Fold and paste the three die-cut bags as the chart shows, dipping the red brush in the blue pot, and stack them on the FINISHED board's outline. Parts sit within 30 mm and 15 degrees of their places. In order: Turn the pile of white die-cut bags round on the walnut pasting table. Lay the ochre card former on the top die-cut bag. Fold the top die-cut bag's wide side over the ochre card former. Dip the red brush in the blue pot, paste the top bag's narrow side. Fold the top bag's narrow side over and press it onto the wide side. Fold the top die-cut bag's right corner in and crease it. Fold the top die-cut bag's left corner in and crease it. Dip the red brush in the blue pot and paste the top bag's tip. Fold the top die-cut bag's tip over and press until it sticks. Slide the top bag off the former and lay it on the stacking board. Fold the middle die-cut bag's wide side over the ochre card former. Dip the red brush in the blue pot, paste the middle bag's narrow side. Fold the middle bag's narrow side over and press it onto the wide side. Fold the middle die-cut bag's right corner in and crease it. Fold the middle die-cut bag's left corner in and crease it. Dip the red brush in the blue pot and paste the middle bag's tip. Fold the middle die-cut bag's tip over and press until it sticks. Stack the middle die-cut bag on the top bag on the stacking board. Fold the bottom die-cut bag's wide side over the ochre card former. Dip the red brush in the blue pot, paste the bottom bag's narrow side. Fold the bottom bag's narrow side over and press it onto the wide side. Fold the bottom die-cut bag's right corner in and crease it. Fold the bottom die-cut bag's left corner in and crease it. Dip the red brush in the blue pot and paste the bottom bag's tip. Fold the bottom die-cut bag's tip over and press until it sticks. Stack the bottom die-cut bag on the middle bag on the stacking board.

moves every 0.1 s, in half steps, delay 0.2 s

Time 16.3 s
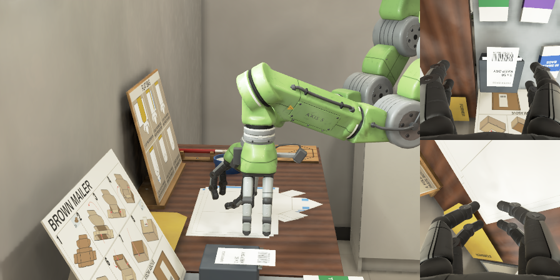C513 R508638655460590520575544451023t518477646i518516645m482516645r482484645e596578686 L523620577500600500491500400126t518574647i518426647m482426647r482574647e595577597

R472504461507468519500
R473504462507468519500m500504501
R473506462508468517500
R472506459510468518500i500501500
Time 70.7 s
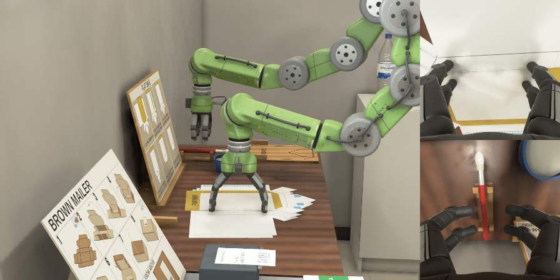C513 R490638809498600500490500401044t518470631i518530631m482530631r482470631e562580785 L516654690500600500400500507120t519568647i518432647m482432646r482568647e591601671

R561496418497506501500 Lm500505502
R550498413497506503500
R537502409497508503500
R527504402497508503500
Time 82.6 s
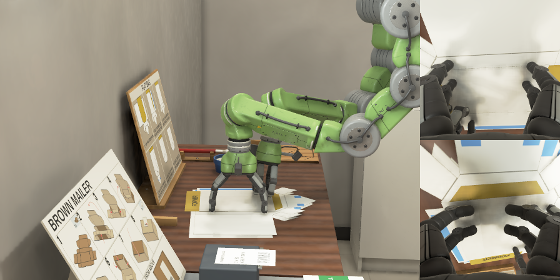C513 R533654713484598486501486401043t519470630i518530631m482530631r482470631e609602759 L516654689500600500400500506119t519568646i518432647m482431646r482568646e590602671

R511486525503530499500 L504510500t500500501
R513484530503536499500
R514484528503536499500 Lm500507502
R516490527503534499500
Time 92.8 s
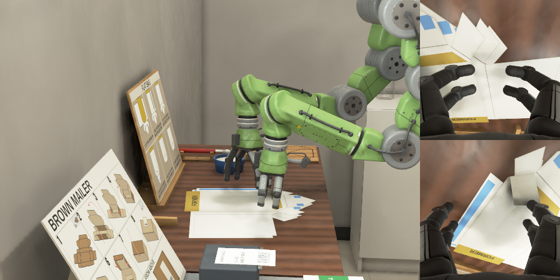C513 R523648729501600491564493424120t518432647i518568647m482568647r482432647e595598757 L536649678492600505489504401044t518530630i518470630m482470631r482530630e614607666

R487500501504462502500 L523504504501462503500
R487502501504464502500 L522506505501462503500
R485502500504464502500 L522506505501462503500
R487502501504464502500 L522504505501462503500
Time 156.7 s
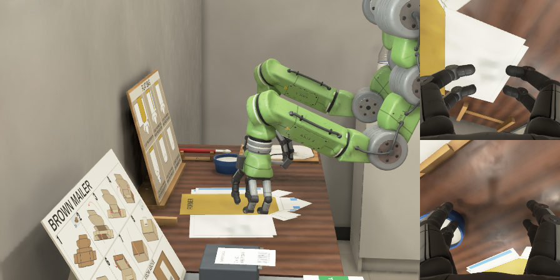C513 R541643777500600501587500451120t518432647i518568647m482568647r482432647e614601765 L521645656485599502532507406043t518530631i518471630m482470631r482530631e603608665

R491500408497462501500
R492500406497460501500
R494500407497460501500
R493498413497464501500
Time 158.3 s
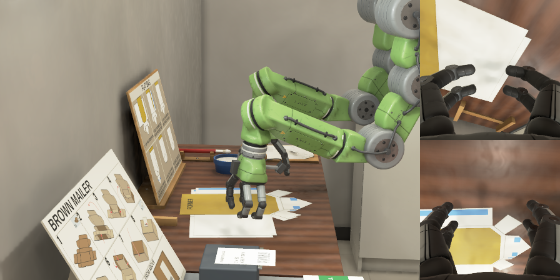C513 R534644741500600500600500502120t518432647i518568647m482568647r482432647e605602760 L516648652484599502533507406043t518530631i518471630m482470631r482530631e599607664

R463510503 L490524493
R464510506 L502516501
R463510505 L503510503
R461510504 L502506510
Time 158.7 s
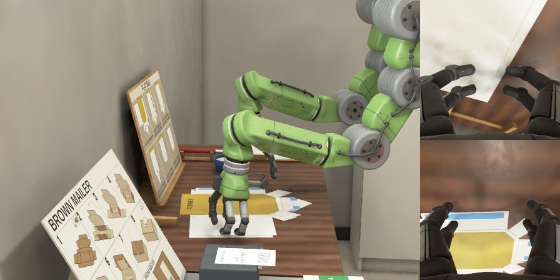C513 R525647741501600500600499502120t518432647i518568647m482568647r482432647e598602759 L507655647485599502533507406043t518530631i518471630m482470631r482530631e592606662

R461510504 L501502513
R461510504 L500500515
R463512505 L502500516
R479514504 L502500514
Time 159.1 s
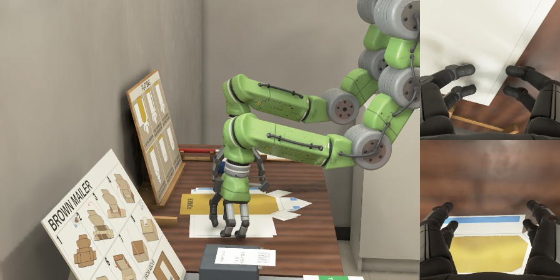C513 R516650742500600500600500502120t518432647i518568647m482568647r482432647e590600758 L508657649484599502533507406043t518530630i518471630m482470631r482530631e592607662

R495516502 L502500514
R502514501 L504500506
R502512501 L503500497
hold
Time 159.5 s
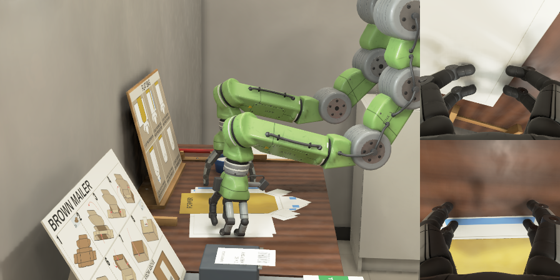C513 R511653743500600500600500502120t518432647i518568647m482568647r482432647e586600758 L507657652484599502533507406043t518530630i518471630m482470631r482530631e593607663

hold
Lt501501501
R504504500
Rr500499500 Lt500502501
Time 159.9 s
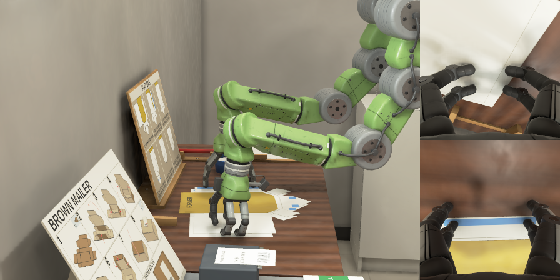C513 R511654743500600500600500502121t518432647i518568647m482569646r482432647e586600758 L508657651484599502533507406043t519529630i518471630m482470631r482530631e593607663

L501500503
R504506500m500498501 L498502504
L499502506
L500500509502500501500
L501494507514500504500t500500501
L501488503525500509500
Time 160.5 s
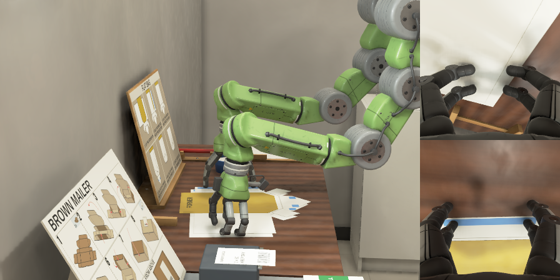C513 R511654743500600500600500502121t518432647i518568647m482569647r482432647e586600758 L507657652484599501533507406044t518531630i518471630m482470631r482530631e592607663

L502484501525500509500t500498501
L501480503516500507500t500497500
L500466509509498504500
Rm500497500 L502448514t500496499
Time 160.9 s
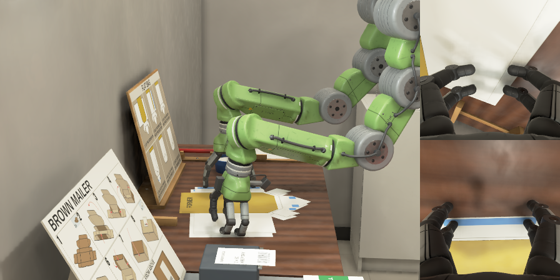C513 R511654743500600500600500502121t518432647i518568647m482569647r482432647e586600758 L507655653480597514533520408046t518533632i518471630m482470631r482530631e593607662

L501434522498500499500t500496498
L499428532496500498500
Rm500497501r500502501 L498430543496500498500
L499432550495500498500
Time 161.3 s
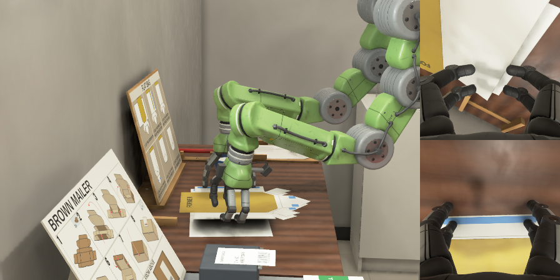C513 R511654743500600500600500502121t518432647i518568647m482569646r482430646e586600758 L507645655479596517533524408044t518531631i518471630m482470631r482530631e593606662

L500438559493500497500
Rt500501500r500503501e503500499 L499446565493502497500e473486516
Rm500496502 L498454578495508498500
L496464586496516498500
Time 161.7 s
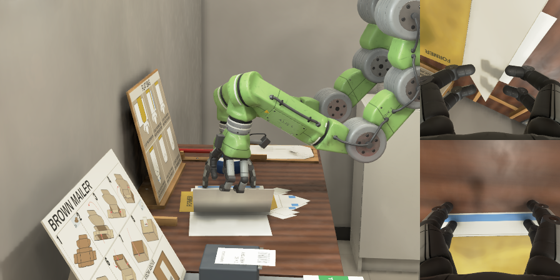C513 R511654743500600500600500502121t518432647i518568647m482569646r482430646e586600758 L507631665480597513533519408043t518529630i518471630m482470631r482530631e589602664

Rr500504501 L498476591496520498500e480478524
L501486590496522498500t500501501e484482526
Re502504501 L503500576498518499500e490490522
L502512563500514500500
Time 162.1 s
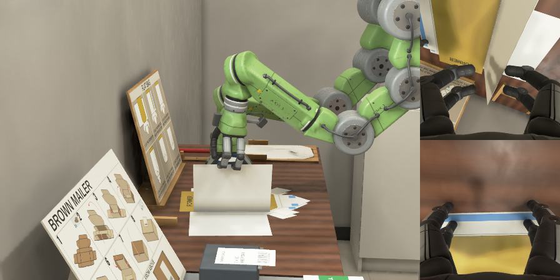C513 R511654743500600500600500502120t518432647i518568647m482569646r482431646e586599758 L506623683483598511524515404042t518528630i518471630m482470631r482530631e584599669

Rm500495502r500504501 L501516555502510501500t500501500
L502516554502510501500
L503524552502510501500
L503530547502510501500
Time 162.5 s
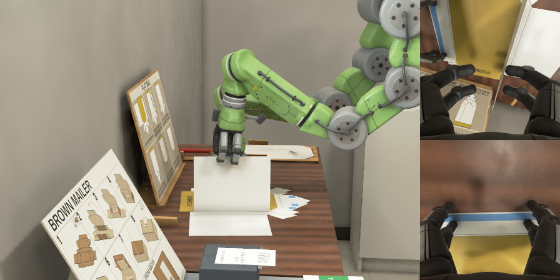C513 R510654743500600500600500502120t518432647i518568647m482569647r482431647e586600758 L506625697484598511513513402043t518529631i518471630m482470631r482530631e583598673

Rm500494502r500504501 L504534546504512500500
L503540547504510500500
R504506500 L501556555506506501500
Rm500494501 L499576561508502501500
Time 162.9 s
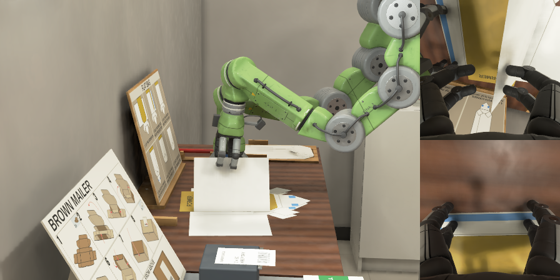C513 R510654743500600500600500502120t518432647i518568647m482569647r482432647e586600758 L507631708486598514506515401044t518530631i518471630m482470631r482530631e583600676

L500588548
Rm500493501 L501584531504500502500
L501554513
L501520503
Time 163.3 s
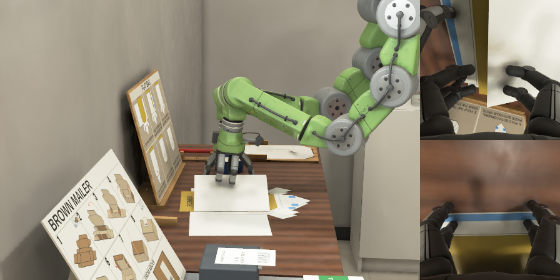C513 R510654743500600500600500502120t518433647i518568647m482569646r482432647e586600758 L507646720486597517503518402044t518530631i518471630m482470631r482530631e584604678

Rr500504501
hold
hold
R504510500m500494502 L525500474
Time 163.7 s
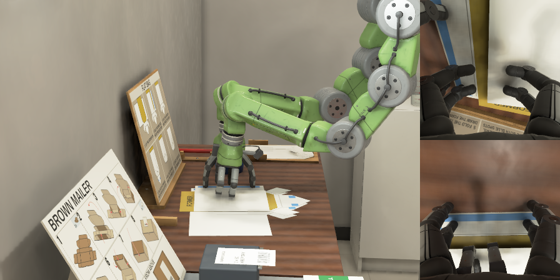C513 R510654743500600500600500502120t518433647i518568647m482568646r482432647e586600758 L507653722486597518503519402044t518530631i518471630m482470631r482530631e585605678

R504512500 L546502451
R506512501 L556504440499500502500
Ri500499500 L556504440
L556504440
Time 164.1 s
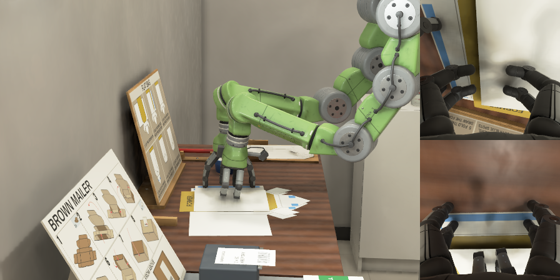C513 R510654743500600499600500502120t518433647i518569647m482569646r482433647e586600758 L511653717485597519503519402044t518530631i518471630m482470631r482530631e590606675

Rr500503501 L553504441500500500500
L553504441
Rm500493503 L551506446499500502500
L533512466
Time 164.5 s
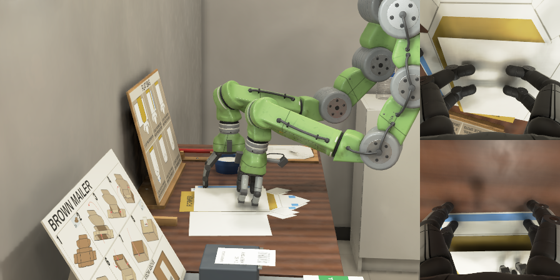C513 R510654743500600499600500502120t518432647i518568647m482568646r482433646e585600758 L523654704484597519502519402044t518530631i518471630m482470631r482530631e604609668

L512516488
Rr500502501 L501512498
L497508501
L479508502t500503503
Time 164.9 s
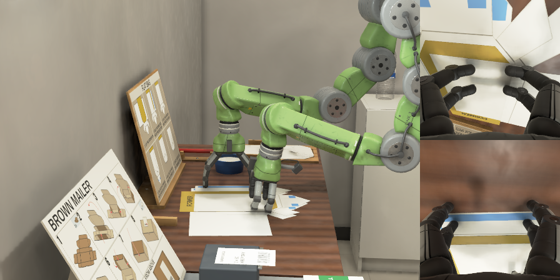C513 R510654743500600499600500502119t518432647i518568647m482568647r482432646e585599758 L530656696483597519502519402042t518528629i518471630m482470631r482530631e613609666

L456506500
L443506500t500504504
R504514500m500494501 L441506500t500505504
L441506500
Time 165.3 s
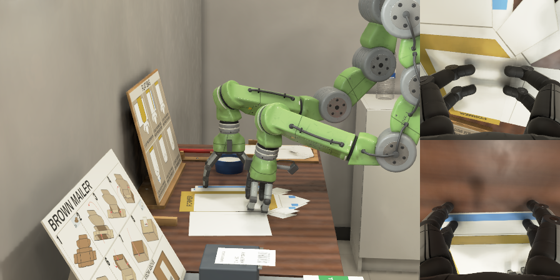C513 R511654743500600499600500502119t518432647i518568647m482567647r482432647e585599758 L526656696484597518502519402041t518528629i518471630m482470631r482530631e609609667

Rm500494501 L441506500t500505504
Rt500499500 L442508498t500506504
Rm500495502 L442508498t500506504
L442508498
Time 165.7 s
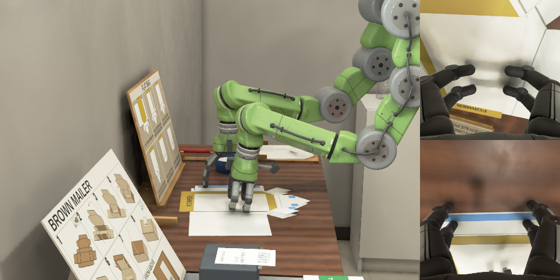C513 R511654743500600499600500502119t518432647i518568647m482567646r482432647e585599758 L514656696484597518503519402042t519528629i518471630m482470631r482530631e598608669

L441508500t499506504
L441508500t499506505
L441508500
Rr500503501 L442510498
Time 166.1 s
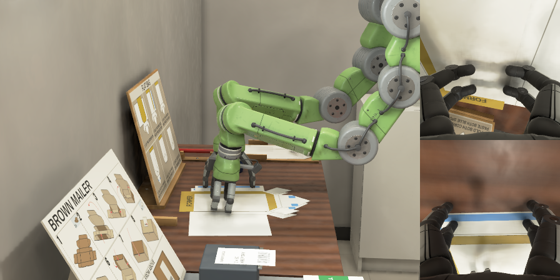C513 R510654743500600499600500502120t518432647i518568647m482567647r482432647e585599758 L504656695484597518503518402043t519529630i518471630m482470631r482530631e587606671

L442510498
L444510499t500505504
R504512500 L445508499
R504502500 L465500500
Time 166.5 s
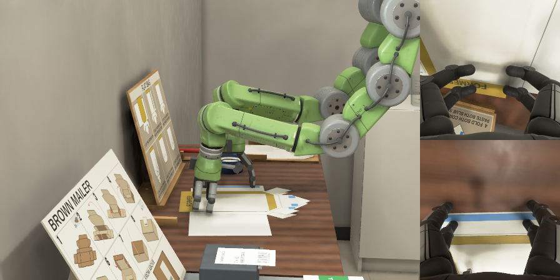C513 R510654743500600499600500502120t518431647i518568647m482567647r482432647e585599758 L492655695484597517503518402044t518530631i518471630m482470631r482530631e575602672

R504494500m500496502 L487490501
R504492500t500501500 L497490501t500503503
Rm500499500r500501500 Lt500501501
Rm500503499r500499500 Lt500498498
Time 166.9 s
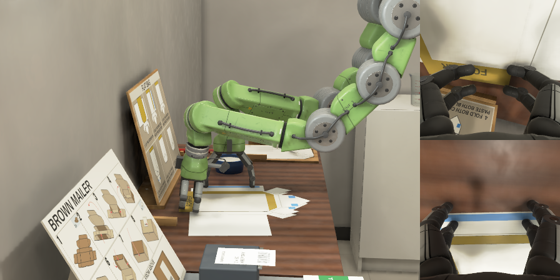C513 R510654743500600500600500502120t518431647i518568647m482566648r482433647e586600758 L483655695484597518503518402046t518533633i518471630m482470631r482530631e569599672

Rm500504498r500498499 Lt500497497
Lt500497497
Lt500498498
Rr500499500
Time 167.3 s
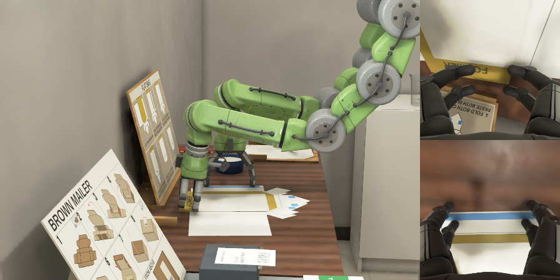C513 R511653743500600500600500502119t518432647i518568647m482566647r482433647e586600758 L483654695484597518502519402046t518532632i518471630m482470631r482530631e569599672

R501500503
hold
hold
hold
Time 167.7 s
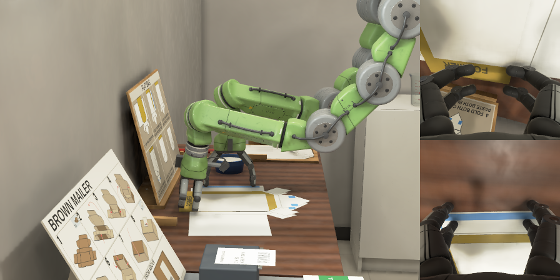C513 R511653743500600500600500502119t518432647i518568647m482568646r482432647e586600758 L483654695484597518502519402044t518530631i518471630m482470631r482530631e569599672

R503488499t500506500i500494500m500494500r500506500 L503480499t500504503i500494504m500495504r500505504
R502474501t500511500i500489500m500488500r500511500 L504466500500502500500t500507508i500490511m500490511r500511511
R498458510t500511500i500488500m500488500r500512500 L511470496498514499500t500514515i500485515m500485515r500515515
R497448521t500507500i500489500m500488500r500511500 L519486491497526497500t500515512i500487510m500487510r500514510
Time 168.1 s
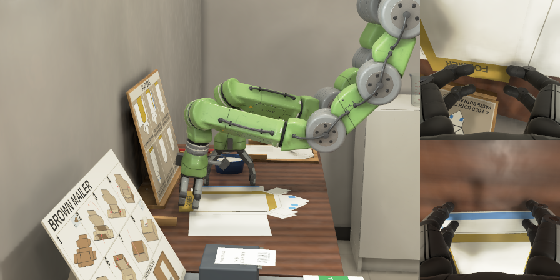C513 R511652743500600500600500502112t518436647i518564647m482564647r482436647e586599758 L483651695483597518502519402049t518533633i518467633m482467633r482532633e569599672

R496448529500510500500t500505500i500488500m500488500r500512500 L522494490495532496500t500516506i500483505m500483505r500517505
R495456535500522500500t500504500i500488499m500488498r500512500 L522494490495534496500t500516502i500482502m500482502r500517502
R496468542500532500500t500506500i500488494m500488493r500511495 L522494490495534498500t500519500i500481501m500481501r500518501
R499478550501536498500t500507500i500488488m500487487r500512489 L523494488495532498500m500488500
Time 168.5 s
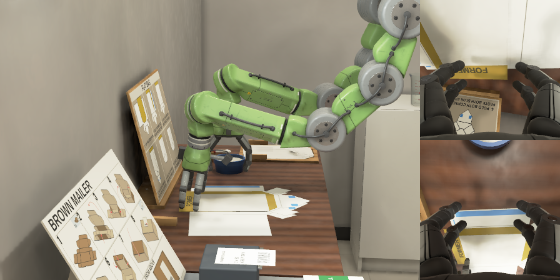C513 R510641748499600500600501497087t518447647i518549647m482549646r482450647e585597759 L486648693489598519484517403088t518552647i518447646m482447646r482553646e569598672

R500486557501538498500t500509498i500488486m500488487r500512485 L525494489495532498500t500508500
R499490561500538500500t500509494i500489490m500489491r500511489 L524494491495532498500
R499496565500538500500t500509490i500495495m500497496r500509494 L524496491496532498500t501500500
R499498565500540500500t500510487i500497498m500498498r500503498 L524496491496534498500t500499500
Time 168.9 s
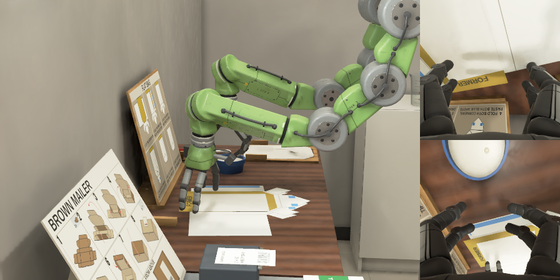C513 R509637759500600500596500471060t518456646i518532634m482532633r482467634e584594762 L491647691495598517461514409121t518568647i518432647m482432647r482568647e570598671

R499498565500540500500t500511490i500497500m500497500r500503500e495500522 L524496491494534499500
R499498565500538500500t500509494i500497500m500497500e490502522 L523496493494532499500
R497496565502538501500t500503501i500496499m500496499r500505499 L523496493494532499500
R494496563502538501500t500504500i500486494m500486494r500514494 L523496493496532500500
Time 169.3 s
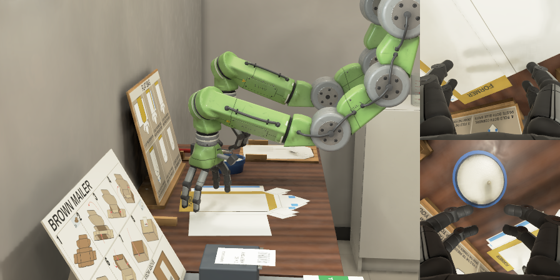C513 R508637773500600499583500444041t518470632i518527631m482527631r482473631e583593767 L496647689499599514440511421120t518568647i518432647m482432647r482568647e572598671

R491498559500538500500t500502499i500501500m500500501r500499500 L526496492496532500500
R487498558500538500500i500504502m500504502 L524496491496532500500
R482500555502538501500m500507503r500493503 L523498493495532502500
R475500555502538501500 L523502493495534502500
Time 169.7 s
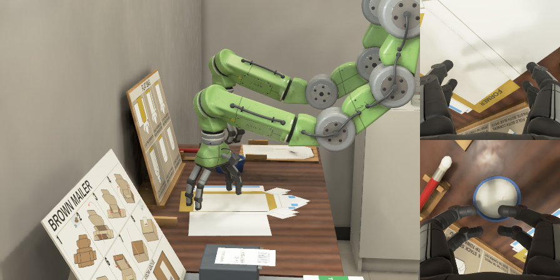C513 R506637786500600499564499423031t518474631i518521629m482521629r482479629e581592772 L501646687502599510423508437120t518568647i518432647m482432647r482568647e575598671

R472500553502538501500r500499500 L522504495495534502500
R469500550502538501500 L519508497495532502500
R463500547502538501500 L519510497495532502500
R460500545500538500500 L520508496495532502500
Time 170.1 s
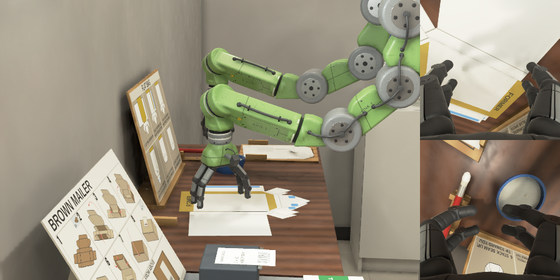C513 R501637798500600500540500408036t518474631i518526631m482526631r482474631e575588777 L505647686502600506409505458120t518568647i518432647m482432647r482568647e579598671

R457502546499538502500 L520508496495532502500
R456502544501538503500 L520508496497532503500
R456502544502538501500 L520510496497534503500
R458500540502536501500 L520512496497530503500
